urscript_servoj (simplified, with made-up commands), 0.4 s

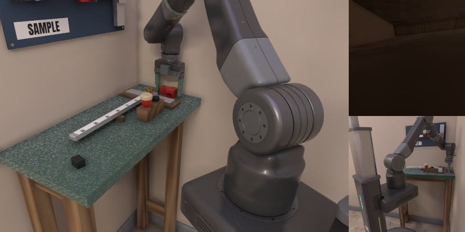R joints 7 52 73 0 55 56, 627 -133 870, 0 0 -100, -89 -46 0, 88. Torso joints 457. Base. Camera -177 396 1241, 73 -51 -45, -55 -83 5
servoj([0.1175, 0.9111, 1.2660, -0.0017, 0.9613, 0.9708])
rq_move(51)
set_torso([0.457])
set_base([0.000, 0.000, 0.0000])

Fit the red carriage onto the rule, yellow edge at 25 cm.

servoj([0.1173, 0.9172, 1.2675, -0.0014, 0.9543, 0.9707])
rq_move(123)
set_base([0.000, 0.000, 0.0001])
